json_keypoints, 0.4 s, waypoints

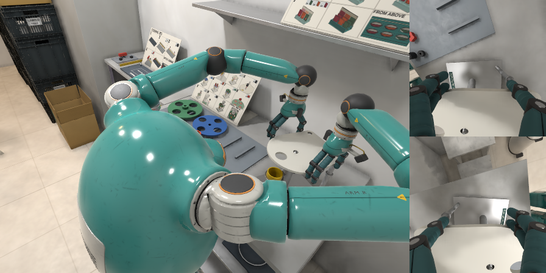R 434 -262 227, 0 -1 -100, -98 22 0, 104, tips 0 -61 145, 12 60 147, -12 60 147. L 503 -66 226, 0 1 -100, 90 -43 0, 104, tips 0 61 145, 12 -60 147, -12 -60 147. Base. Camera -203 -383 748, 53 58 -62, 76 -65 4
{"right": {"points": [434.3, -260.3, 347.2, 494.3, -275.5, 227.2, 373.4, -248.5, 227.2], "thumb": [0.0, -61.1, 145.0], "index": [11.5, 59.8, 147.1], "middle": [-11.5, 60.0, 146.8]}, "left": {"points": [502.7, -67.2, 345.9, 559.0, -92.2, 225.7, 446.6, -39.3, 226.2], "thumb": [0.0, 61.3, 145.4], "index": [11.5, -60.0, 146.8], "middle": [-11.5, -60.1, 147.0]}, "base": [0.0, 0.0, 0.000]}

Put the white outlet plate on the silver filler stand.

{"right": {"points": [435.3, -254.9, 346.2, 496.1, -268.7, 226.3, 374.7, -242.3, 226.0], "thumb": [0.0, -62.7, 145.0], "index": [11.5, 60.1, 147.0], "middle": [-11.5, 58.2, 147.1]}, "left": {"points": [499.4, -72.9, 344.7, 554.9, -99.4, 224.5, 443.4, -45.9, 224.9], "thumb": [0.0, 61.6, 145.6], "index": [11.5, -59.8, 146.8], "middle": [-11.5, -57.1, 146.8]}, "base": [-0.1, 0.0, 0.000]}
